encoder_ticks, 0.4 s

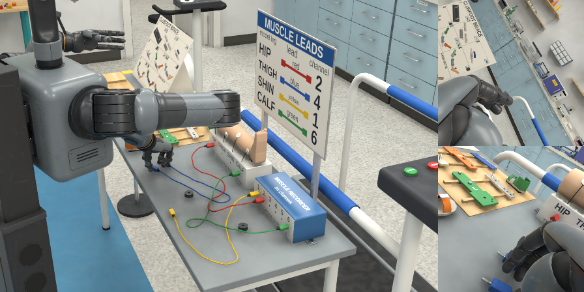R joints 77 27 -92 108 -151 72 -67, 422 110 24, 6 20 -98, 100 7 7, 29, tips 17 24 123, 26 69 125, 6 70 124, -13 40 67. L joints -14 24 47 132 -98 63 -111, 441 331 390, 60 -80 -2, -78 -59 21, 96, tips 17 13 122, 29 -106 123, 6 -107 125, -18 -107 121. Torso joints 656. Base. Camera -547 -1249 941, 60 66 -46, 74 -67 0
2921,2353,996,3276,327,2864,1286,29,17,24,123,26,69,125,6,70,124,-13,40,67,1893,2325,2587,3548,935,2767,788,96,17,13,122,29,-106,123,6,-107,125,-18,-107,121,656,0,0,2048

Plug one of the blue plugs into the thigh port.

2912,2340,988,3258,316,2856,1288,29,17,24,123,25,69,125,6,70,124,-13,40,67,1894,2326,2585,3546,934,2767,787,96,17,13,122,29,-106,124,6,-107,125,-18,-107,121,656,0,0,2048
